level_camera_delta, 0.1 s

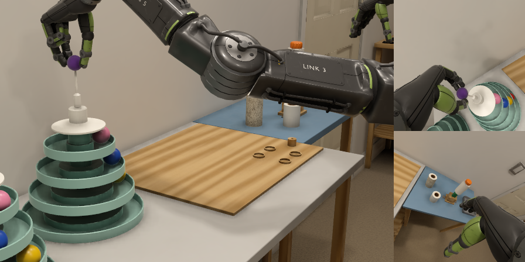R 494 249 1673, 0 100 0, -64 0 76, 96, tips 15 -12 123, 21 106 124, 4 106 125, -13 107 122, -28 104 102. L -234 214 1117, 1 100 1, 84 0 -54, 26, tips 15 -25 125, 24 -66 126, 6 -66 125, -10 -43 55, -22 -42 51. Base. Camera 543, 0 30 95, 100 -1 0

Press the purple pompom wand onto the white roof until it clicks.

R500500500 L501499500500500500510t500505500i499493500m500493500r500502502l500501502 B500500500
